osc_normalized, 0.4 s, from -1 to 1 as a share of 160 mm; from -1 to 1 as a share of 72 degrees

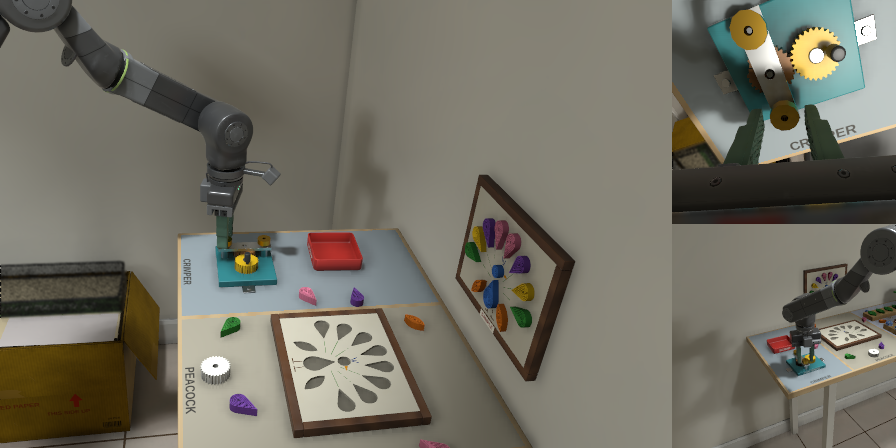R 559 342 61, 0 0 -100, 1 -100 0, 37. Camera 771 -697 680, 0 88 -48, 99 5 10

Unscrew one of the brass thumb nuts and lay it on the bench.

[0.004, 0.003, -0.006, -0.001, -0.001, -0.582, 0.32]
